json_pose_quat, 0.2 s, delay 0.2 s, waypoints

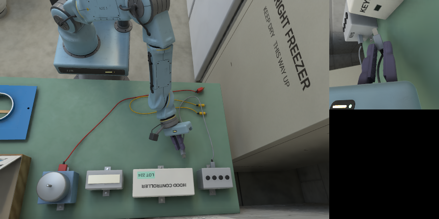R 555 416 855, 80 38 -46, -9 -70 -71, 12. Camera 743 259 1653, -39 12 -91, 3 99 12
{"arm": {"position": [0.555, 0.416, 0.855], "rotation": [0.329, -0.828, 0.211, -0.402], "gripper": 0.012}}

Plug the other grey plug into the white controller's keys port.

{"arm": {"position": [0.559, 0.413, 0.853], "rotation": [0.477, -0.742, 0.337, -0.329], "gripper": 0.000}}
